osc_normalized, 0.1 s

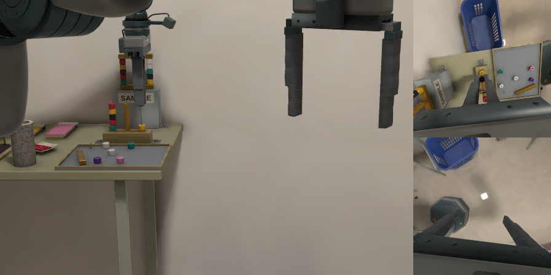R 389 -460 1036, 0 0 -100, 0 -100 0, 128. L 789 288 911, 0 0 -100, -84 -55 0, 15. Camera -477 -885 1244, 77 59 -25, 60 -80 -2

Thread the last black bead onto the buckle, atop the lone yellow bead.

[0.000, 0.000, 0.000, 0.000, 0.000, 0.000, -1.00, 0.001, 0.000, -0.076, 0.000, 0.000, 0.000, 0.85]
